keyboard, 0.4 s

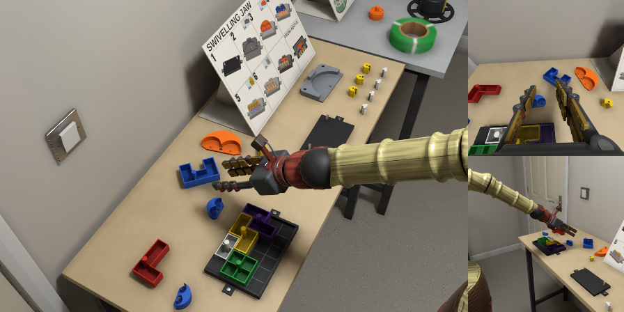R -60 899 716, -70 59 42, 51 0 86, 46. Base. Camera 1014, -4 75 65, 100 5 0

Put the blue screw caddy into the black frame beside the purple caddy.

> a43 f3 w36 e6 j1
